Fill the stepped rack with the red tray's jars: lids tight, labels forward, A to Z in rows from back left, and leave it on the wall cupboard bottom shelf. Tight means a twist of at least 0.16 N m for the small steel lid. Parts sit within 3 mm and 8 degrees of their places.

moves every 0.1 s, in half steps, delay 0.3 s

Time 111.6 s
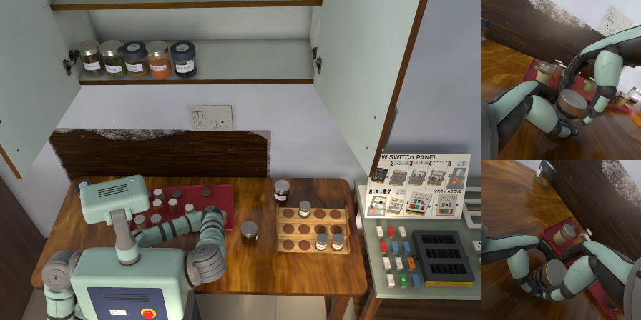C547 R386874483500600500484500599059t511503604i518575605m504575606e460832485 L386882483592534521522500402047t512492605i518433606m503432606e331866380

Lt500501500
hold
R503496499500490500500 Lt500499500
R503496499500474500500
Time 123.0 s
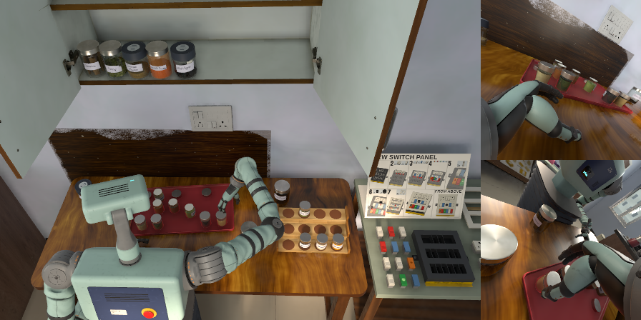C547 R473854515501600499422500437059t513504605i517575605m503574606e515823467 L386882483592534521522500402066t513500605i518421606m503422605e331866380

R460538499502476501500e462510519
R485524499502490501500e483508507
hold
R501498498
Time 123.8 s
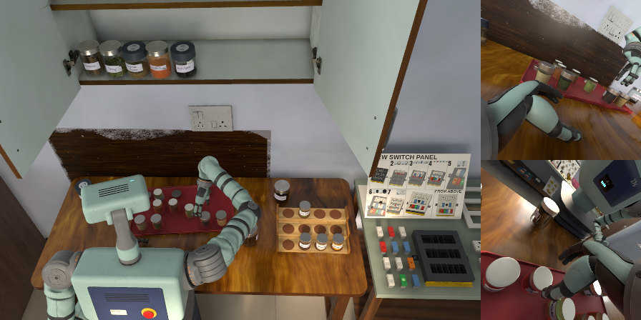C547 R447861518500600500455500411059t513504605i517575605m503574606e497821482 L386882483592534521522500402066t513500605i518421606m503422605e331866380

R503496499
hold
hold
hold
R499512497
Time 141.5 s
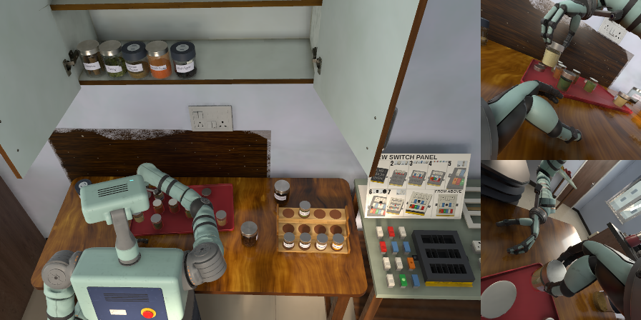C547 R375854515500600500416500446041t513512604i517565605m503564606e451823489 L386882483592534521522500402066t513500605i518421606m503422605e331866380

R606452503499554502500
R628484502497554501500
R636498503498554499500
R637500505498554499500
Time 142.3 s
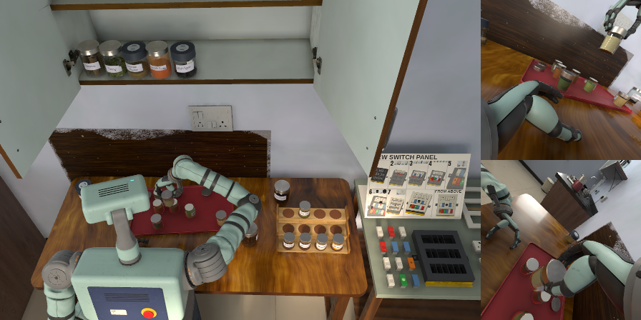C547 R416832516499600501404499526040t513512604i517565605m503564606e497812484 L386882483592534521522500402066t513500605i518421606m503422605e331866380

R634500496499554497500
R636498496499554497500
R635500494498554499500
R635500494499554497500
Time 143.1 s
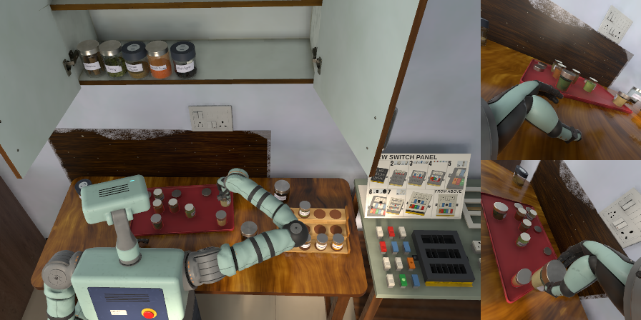C547 R471832515499600500450499587040t513512604i517565605m503564606e535797442 L386882483592534521522500402066t513500605i518421606m503422605e331866380

R630496484501554498500
R630496482501554498500
R631496480499556497500
R631496478499556497500
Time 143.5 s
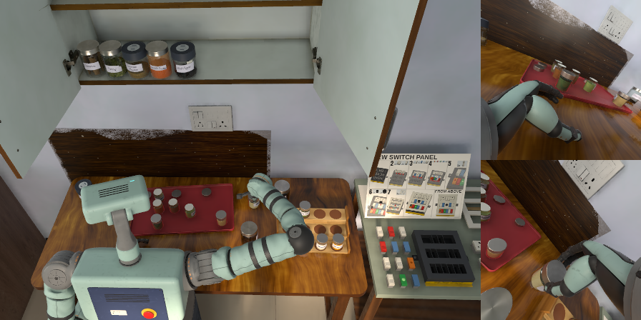C547 R505832512499600500496500600040t513512604i517565605m503564606e535776423 L386882483592534521522500402066t513500605i518421606m503422605e331866380

R631496474501554498500
R629496473501554498500
R629498473498554499500
R627502472498554499500
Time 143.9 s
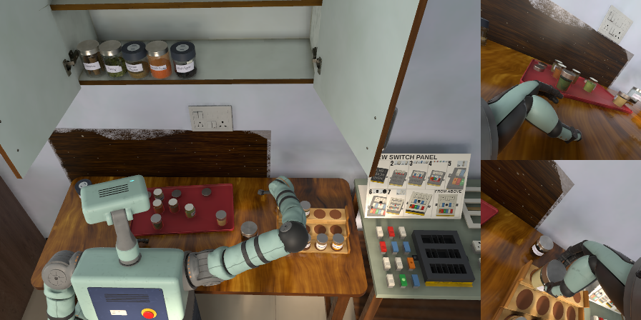C547 R531832509499600500533500595040t513512604i517565605m503564606e529762417 L386882483592534521522500402066t513500605i518421606m503422605e331866380

R611524476499552497500
R588546481499548497500
R550556489499536497500
R515554494499522497500
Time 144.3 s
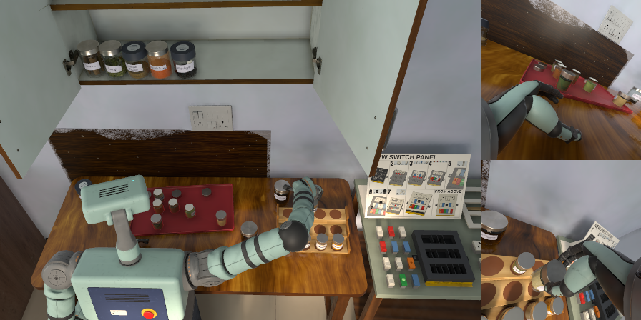C547 R563833503499600500571501570040t513512604i517565605m503564606e529762418 L386882483592534521522500402066t513500605i518421606m503422605e331866380

R499532497501510498500
hold
hold
R497496497
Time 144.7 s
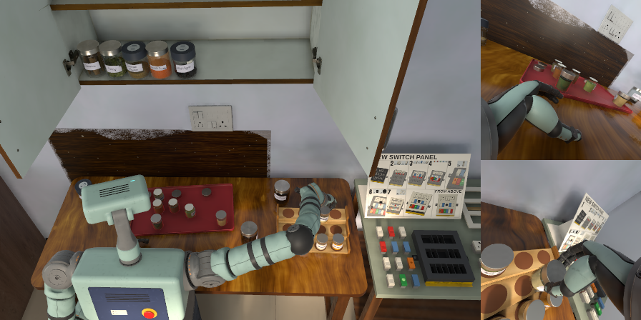C547 R573845501499600500586501552040t513512604i517565605m503564606e534773421 L386882483592534521522500402066t513500605i518421606m503422605e331866380

hold
hold
R498514499500502500500
R498532499
R499550497
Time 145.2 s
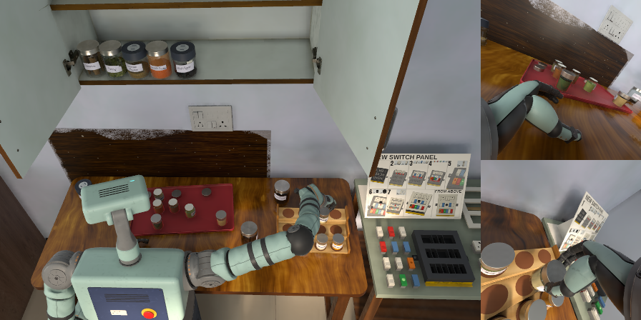C547 R573845501500600500586500551040t513512604i517565605m503564606e534774421 L386882483592534521522500402066t513500605i518421606m503422605e331866380

R499560497501502498500
R496550499
R496536499t500510499i500494499m501496499
R499524497500500500500t500503500i500498500m500499500
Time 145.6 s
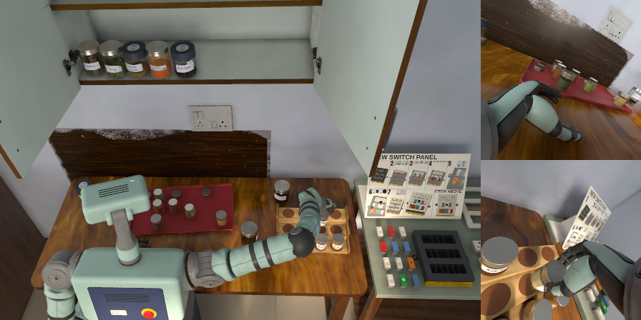C547 R573851501500600500586500551040t513512604i517565605m503564606e536779422 L386882483592534521522500402066t513500605i518421606m503422605e331866380

R499518497t500499500i500501500m500501500
R497508497t500499500i500501500m500501500
Rt500499500i500502500m500502500
Rt500498500i500503500m500503500
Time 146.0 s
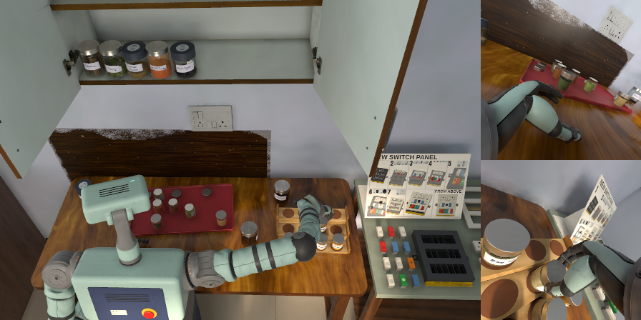C547 R572862501500600500587500550041t513511604i517565605m503564606e538786423 L386882483592534521522500402066t513500605i518421606m503422605e331866380

Rt500495500i500506500m500507500
Rt500493500i500507500m500508500
Rt500496500
hold
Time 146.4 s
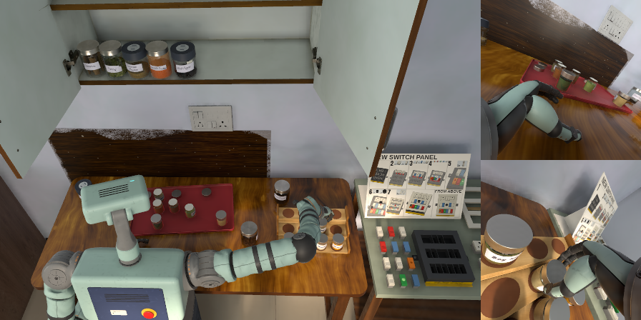C547 R572864501500600500587500550046t513509604i518567605m503567606e538788423 L386882483592534521522500402066t513500605i518421606m503422605e331866380

hold
hold
hold
R496496499
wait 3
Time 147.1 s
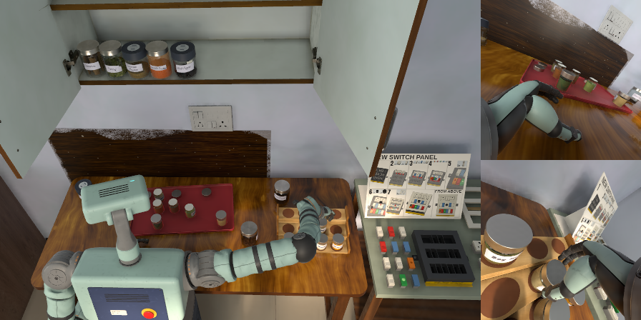C547 R572864501500600500587500550058t513504604i518574605m503574606e538788423 L386882483592534521522500402066t513500605i518421606m503422605e331866380

R496472499500494500500
R494446498500482500500
R481428500500458500500
R465424503500434500500
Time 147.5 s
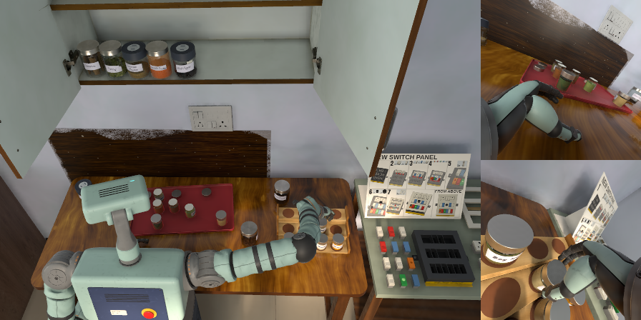C547 R572864501500600500586500550058t513504604i518574605m503574606e538788423 L386882483592534521522500402066t513500605i518421606m503422605e331866380

R443442507500422500500
R425466511502420501500
R417486515501418503500
R415494514499418502500
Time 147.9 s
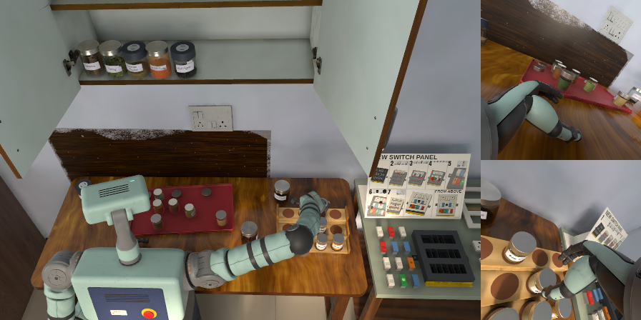C547 R567850501500600499561500579058t513504604i518574605m503574606e534773421 L386882483592534521522500402066t513500605i518421606m503422605e331866380

R411496515499418502500
R409496514499418502500
R409496514501418503500
R409498514501418503500
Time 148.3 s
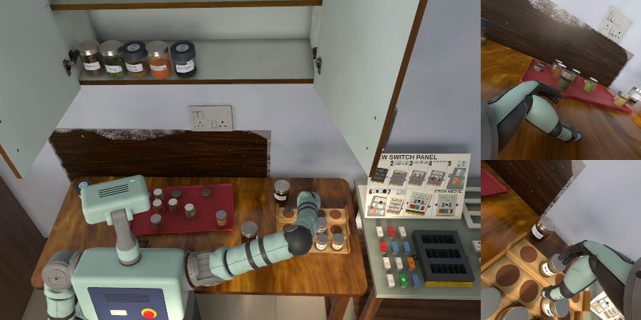C547 R549847504501600499505501600058t513504604i518574605m503574606e533769418 L386882483592534521522500402066t513500605i518421606m503422605e331866380

R409498514499416502500
R409496514499416502500
R409496514499418502500
R411496515499418502500
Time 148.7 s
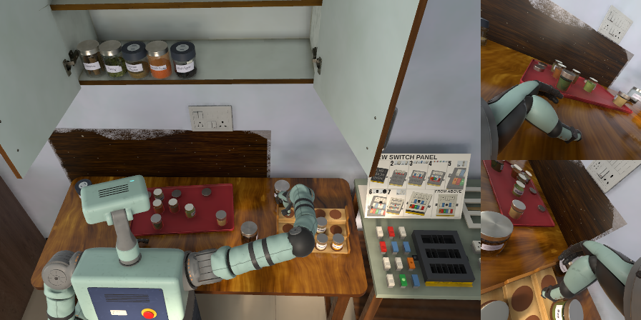C547 R530847508501600500445501584058t513504604i518574605m503574606e535776421 L386882483592534521522500402066t513500605i518421606m503422605e331866380

R411496513499418502500e493556573
R410496512500420500500
R411496513500420500500
R411496513500418500500
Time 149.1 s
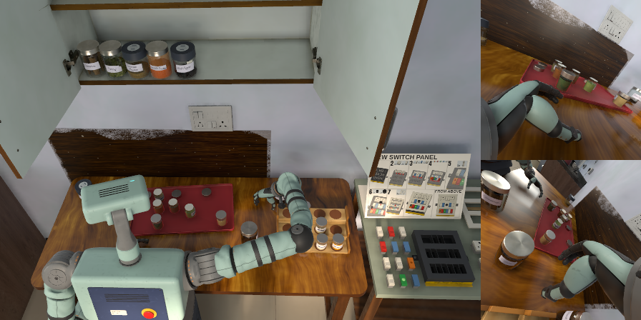C547 R513847511500600500409500542058t513504604i518574605m503574606e537789432 L386882483592534521522500402066t513500605i518421606m503422605e331866380

R411496513500420500500
R414496512500424500500
R432498509500438500500
R448498506500452500500e452548556
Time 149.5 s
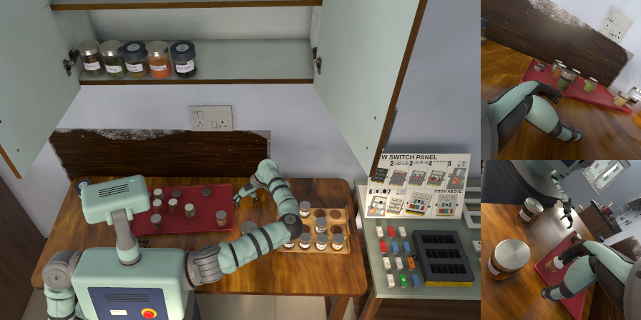C547 R493847514500600500402500481058t513504604i518574605m503574606e531799451 L386882483592534521522500402066t513500605i518421606m503422605e331866380

R466500501501470498500e461572536
R487502500e480546515
Re492514504
hold
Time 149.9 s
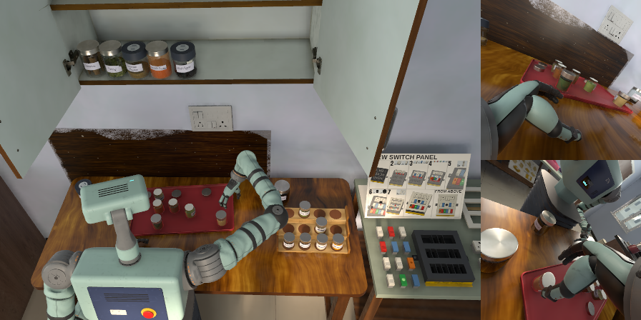C547 R477847516500600500424500434058t513504604i518574605m503574606e520807466 L386882483592534521522500402066t513500605i518421606m503422605e331866380

hold
hold
R487506502
R472516503
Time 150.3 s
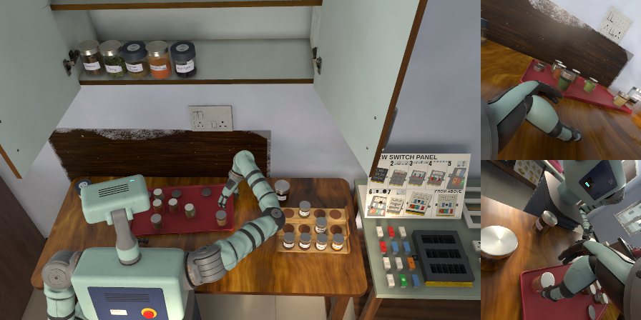C547 R476848517500600501425501433058t513504604i518574605m503574606e518812468 L386882483592534521522500402066t513500605i518421606m503422605e331866380

R461526504
R456536505502496501500
R463544505500476500500
R474548502500454500500
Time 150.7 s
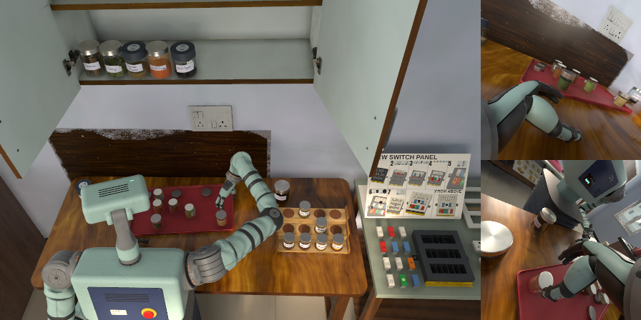C547 R474850517500600500425500433058t513504604i518574605m503574606e516814469 L386882483592534521522500402066t513500605i518421606m503422605e331866380

R487544500500452500500
R494532498500462500500e474502521
R499516497500478500500e487496513
Re494498504
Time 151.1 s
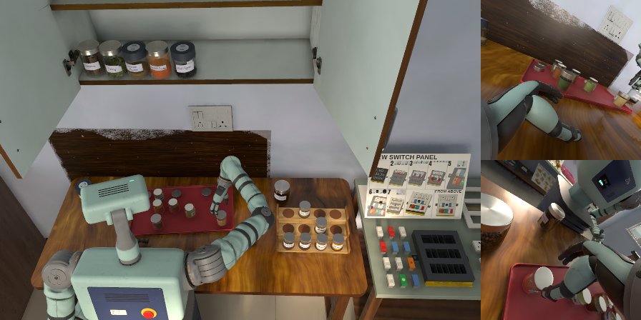C547 R466860518500600500439500421058t513504604i518574605m503574606e509820474 L386882483592534521522500402066t513500605i518421606m503422605e331866380

hold
hold
hold
hold
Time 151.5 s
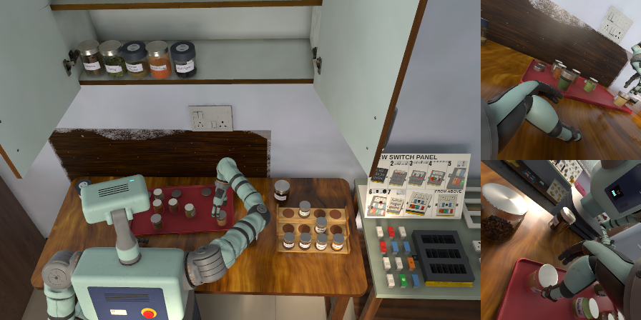C547 R465865518500600500455500411058t513504604i518574605m503574606e506820477 L386882483592534521522500402066t513500605i518421606m503422605e331866380

R498514499t500506500i500495500m501495499
R499530497
R499530497t500506500i500495500m500495500
R499526497t500505500i500495500m500495500
R499514497503500499500t500505500i500495500m500495500
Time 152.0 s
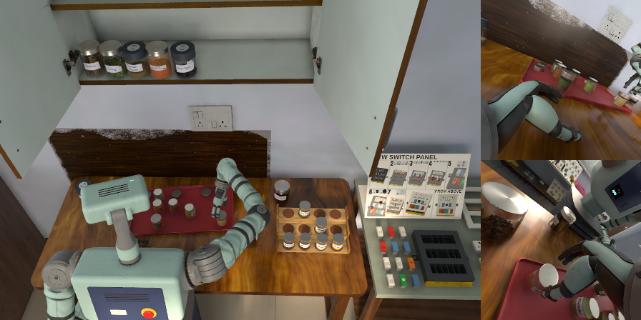C547 R465867518500600500455500411056t513505604i518573605m503573606e505821477 L386882483592534521522500402066t513500605i518421606m503422605e331866380

Ri500495500m500495500
Rt500499500i500499500m500500501
Rt500505500i500497500m500499500
Rt500510499i500495499m500498499
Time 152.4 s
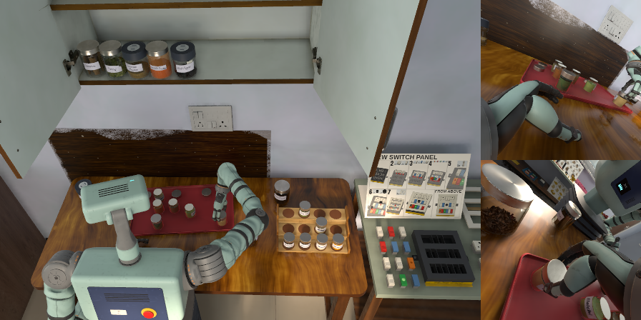C547 R465873518500600500454500411045t513511604i518568605m503567605e504825476 L386882483592534521522500402066t513500605i518421606m503422605e331866380

Rt501514498i500492499m500496499
Rt501512498
Rt501513498i500491499m500495499
R501494498
R501480498500506500500i499491499
R499460497500516500500
R499438497500538500500
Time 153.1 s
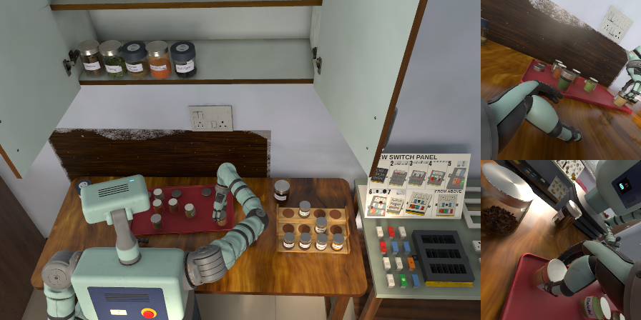C547 R465873518500600500454500411041t513513604i518566605m503566605e504825476 L386882483592534521522500402066t513500605i518421606m503422605e331866380

R499418497500560500500
R501412498499572502500
R503412499499578502500
R513416500499580502500
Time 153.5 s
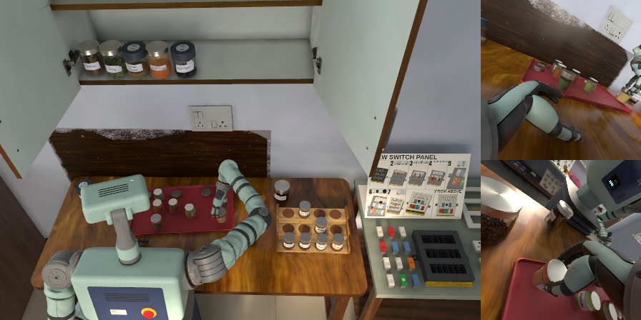C547 R465865518501600500441501419041t513513604i518566605m503566605e508821474 L386882483592534521522500402066t513500605i518421606m503422605e331866380

R525424502499580502500
R549448504499580502500
R571472507500580500500
R582488508500580500500
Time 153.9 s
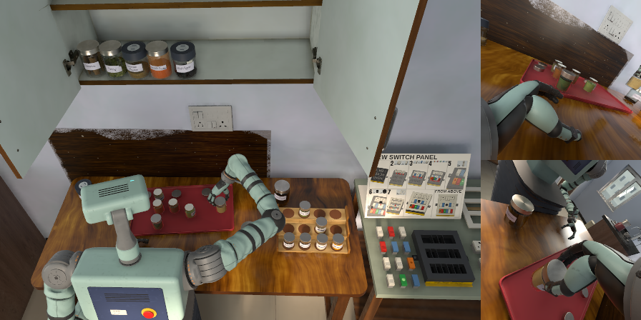C547 R466846519501600500406501465041t513513604i518566605m503566605e520813466 L386882483592534521522500402066t513500605i518421606m503422605e331866380

R584494507502580501500
R585496503502580501500
R583496498500580500500
R582496495500580500500
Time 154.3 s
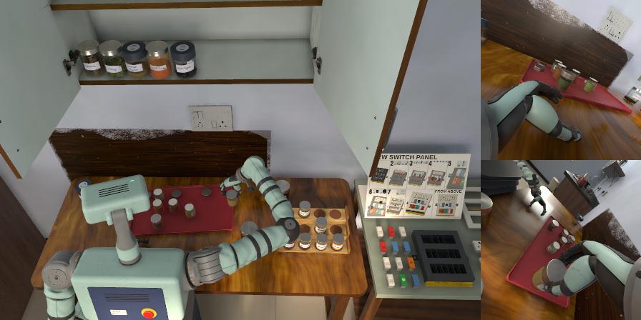C547 R481839520500600500404500526041t513513604i518566605m503566605e531806451 L386882483592534521522500402066t513500605i518421606m503422605e331866380

R583496492501578498500
R582496487501578498500
R581496485501580498500
R580496480501580498500
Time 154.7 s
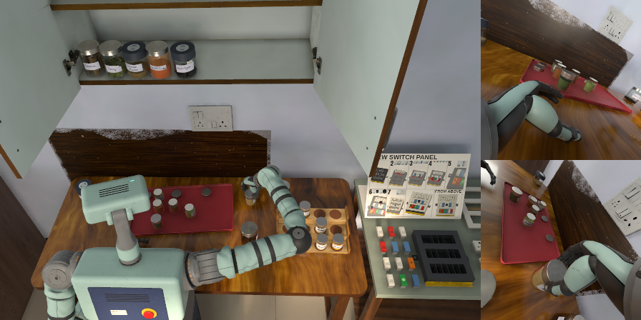C547 R498839521500600500431500573041t513513604i518566605m503566605e537795434 L386882483592534521522500402066t513500605i518421606m503422605e331866380

R580496476500580500500
R579496471500580500500
R580496469501580498500
R579496465499582497500
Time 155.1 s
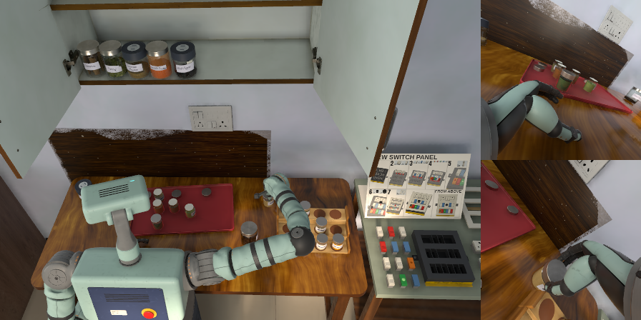C547 R519839518500600500493500600041t513513604i518566605m503566605e536780424 L386882483592534521522500402066t513500605i518421606m503422605e331866380

R578496461499580497500
R585500454499566497500
R586506450499550497500
R562522459499530497500
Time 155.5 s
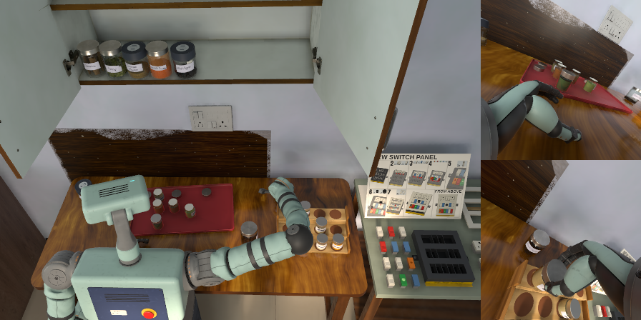C547 R536839512499600500553500585041t513513604i518566605m503566605e533772421 L386882483592534521522500402066t513500605i518421606m503422605e331866380

R533532475
R514522490
R501506496500500500500
hold
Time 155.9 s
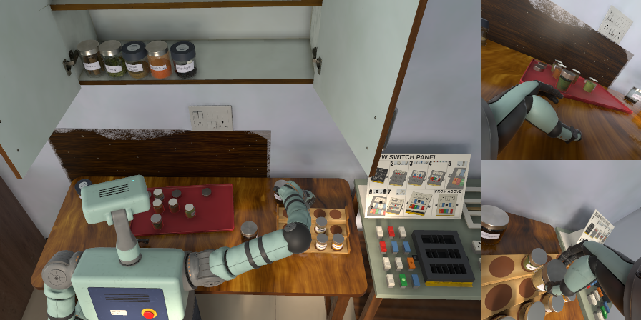C547 R553842503500600501581500559041t513513604i518566605m503566605e532768420 L386882483592534521522500402066t513500605i518421606m503422605e331866380

hold
hold
Rt499512498m501495499
R499498497
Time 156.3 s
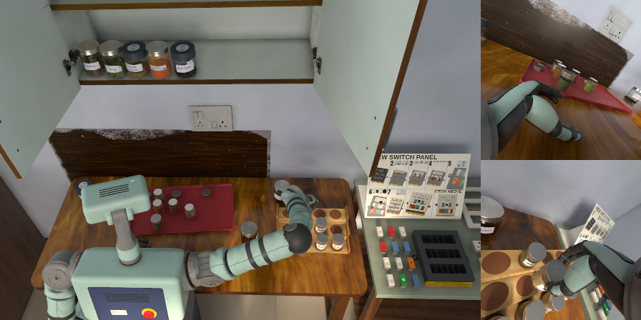C547 R555846502500600500581500559041t513513604i518566605m503566605e532769420 L386882483592534521522500402066t513500605i518421606m503422605e331866380

R499512497
R499530497
R501548498
R500560500t502513499
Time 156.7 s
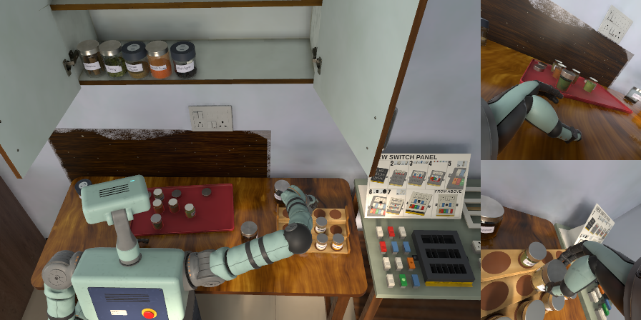C547 R555846502500600500581500559041t512512604i518566605m503566605e532769420 L386882483592534521522500402066t513500605i518421606m503422605e331866380

R498552499
R497538497t501510499i499493499m500496499
R497526497t500504500i500497500m500499500
R497518497t499500500i500501500m500501500
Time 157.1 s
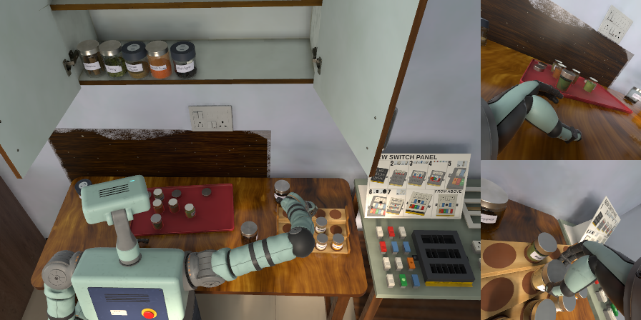C547 R555858502500600500581500559041t512512604i518566605m504566605e535777422 L386882483592534521522500402066t513500605i518421606m503422605e331866380

R498508499t499499500i500501500m500502500
Rt499498500i500502500m500502500
R499496497i500502500m500503500
R499496497t500495500i500505500m500505500
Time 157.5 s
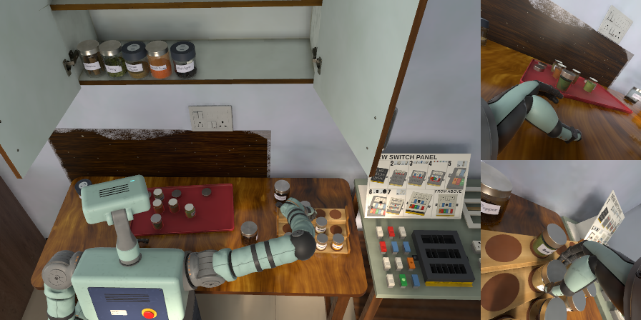C547 R555865502500600500581500559043t512511605i518567605m503567605e537783423 L386882483592534521522500402066t513500605i518421606m503422605e331866380

Rt501494500i500507500m500507500
Rm500505500
Ri500503500
hold
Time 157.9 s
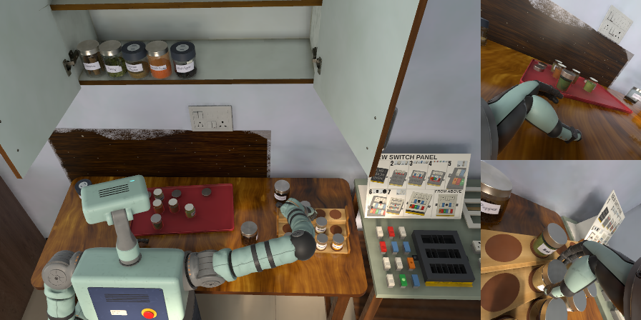C547 R555865502500600500581500559051t511508605i518570605m503571605e537783423 L386882483592534521522500402066t513500605i518421606m503422605e331866380

R498492499
R498476499500498500500
R496452499500494500500
R481428506500484500500
R461416517500470500500
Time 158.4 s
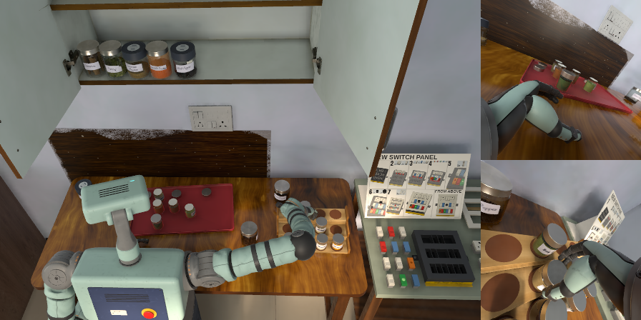C547 R555864502500600500581500559058t512504605i518575605m503574605e537783423 L386882483592534521522500402066t513500605i518421606m503422605e331866380

R430438534500460500500
R403470550500456500500
R393490557500456500500
R388496560499454502500
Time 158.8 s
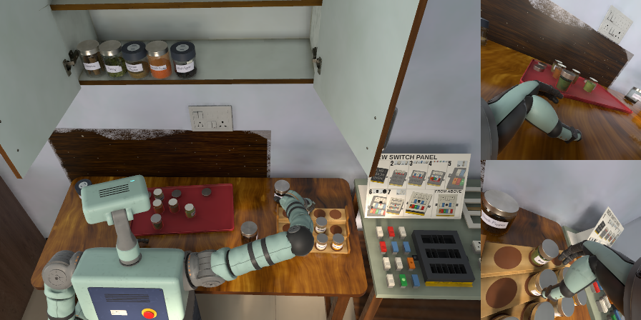C547 R551851504500600500573500569058t512504605i518575605m503574605e534773421 L386882483592534521522500402066t513500605i518421606m503422605e331866380

R388496558499454502500
R389496556500456500500
R386496557502454501500
R388496558502454501500
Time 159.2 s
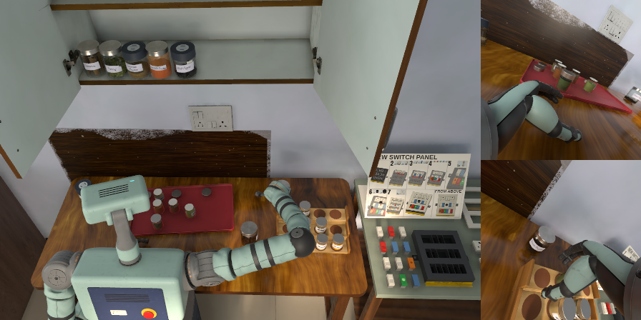C547 R529847516500600500545500589058t512504605i518575605m503574605e537785425 L386882483592534521522500402066t513500605i518421606m503422605e331866380

R388498558502456501500
R388498558502456501500
R389496556502454501500
R389496556499454502500
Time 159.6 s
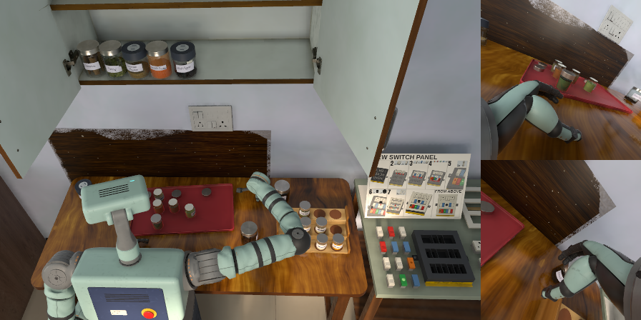C547 R507847528500600500516500599058t512504605i518575605m503574605e535803440 L386882483592534521522500402066t513500605i518421606m503422605e331866380

R390496559499456502500
R390498559502456501500
R391500557502456501500
R393504555502456501500
